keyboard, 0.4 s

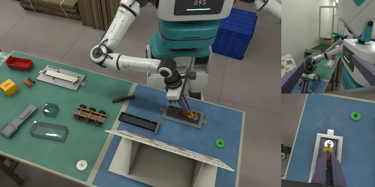R 214 922 620, 42 90 -14, -32 0 -95, 9. L 500 500 783, -100 9 3, 1 -20 98, 128. Camera 982, 0 79 61, 100 -1 0

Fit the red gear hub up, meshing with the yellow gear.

R> f11 x9
